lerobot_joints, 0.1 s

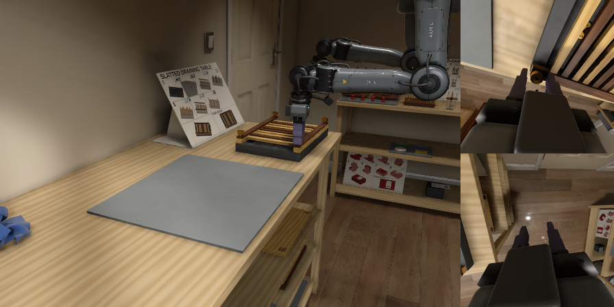R joints -14 8 10 114 -8 -84 -1, 405 -370 142, 28 -19 -94, 2 -98 21, 40. L joints -14 1 -6 108 -2 -94 9, 348 211 78, 0 0 -100, 2 -100 0, 40. Torso joints 669. Base. Camera 138 1503 469, 31 -89 -32, -94 -33 0
{"right_j1.pos": -14.0, "right_j2.pos": 7.9, "right_j3.pos": 10.1, "right_j4.pos": 114.3, "right_j5.pos": -8.0, "right_j6.pos": -83.9, "right_j7.pos": -1.4, "right_grip.pos": 43, "left_j1.pos": -14.0, "left_j2.pos": 1.5, "left_j3.pos": -5.9, "left_j4.pos": 107.7, "left_j5.pos": -1.8, "left_j6.pos": -93.7, "left_j7.pos": 9.3, "left_grip.pos": 43, "t1.pos": 668.7, "forward.pos": 0.0, "left.pos": 0.0, "turn_left.pos": 0.0}

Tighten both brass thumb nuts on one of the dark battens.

{"right_j1.pos": -14.5, "right_j2.pos": 7.7, "right_j3.pos": 9.3, "right_j4.pos": 114.9, "right_j5.pos": -15.5, "right_j6.pos": -85.5, "right_j7.pos": -10.5, "right_grip.pos": 43, "left_j1.pos": -13.8, "left_j2.pos": 2.3, "left_j3.pos": -7.8, "left_j4.pos": 107.6, "left_j5.pos": 4.7, "left_j6.pos": -93.8, "left_j7.pos": 19.8, "left_grip.pos": 43, "t1.pos": 668.7, "forward.pos": 0.1, "left.pos": 0.0, "turn_left.pos": 0.0}
